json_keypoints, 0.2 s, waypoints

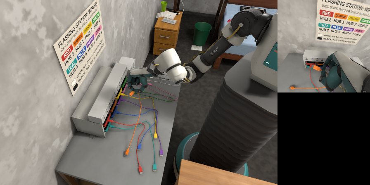R 451 -397 1081, 43 8 -90, 18 -98 0, 0, tips 17 35 107, 20 49 108, 7 45 62, -10 44 55, -22 42 50. Base. Camera 846 45 1768, -45 -47 -76, -72 69 0
{"arm": {"points": [399.3, -407.0, 1188.9, 449.1, -387.5, 1081.0, 452.6, -407.2, 1080.9], "thumb": [17.2, 35.1, 107.0], "index": [19.8, 49.1, 108.4], "middle": [6.7, 45.0, 61.8], "ring": [-10.0, 43.7, 55.3], "little": [-22.0, 41.9, 50.4]}, "base": [0.0, 0.0, 0.000]}

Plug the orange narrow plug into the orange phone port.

{"arm": {"points": [397.8, -404.3, 1190.3, 448.2, -384.3, 1082.7, 451.8, -404.6, 1082.6], "thumb": [18.4, 46.2, 101.1], "index": [21.4, 39.1, 100.4], "middle": [6.6, 45.2, 62.6], "ring": [-10.2, 43.4, 55.7], "little": [-21.6, 41.9, 50.5]}, "base": [-0.3, 0.6, 0.000]}
